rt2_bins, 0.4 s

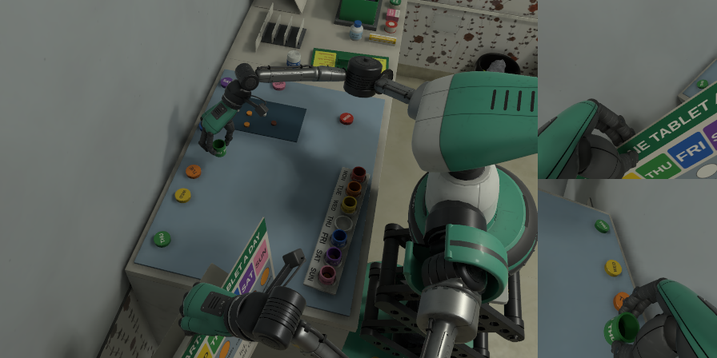R 682 -132 88, 0 0 -100, 66 75 0, 30, tips 15 25 124, 24 70 125, 6 70 125, -9 41 57, -21 40 52. L 495 461 364, 14 -2 -99, -97 20 -14, 0, tips 14 -39 124, 24 -53 125, 5 -53 125, -10 -43 56, -22 -42 51. Base. Camera 335 755 1172, 13 -59 -79, -97 -25 2

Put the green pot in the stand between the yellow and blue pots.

0 72 146 135 128 128 186 214 128 127 128 127 129 127 128 128 128 127 129 128 127 130 126 128 128 128 128 128 128 255 128 128 128 128 128 128 128 128 128 128 128 128 128 128 128 128 128 128
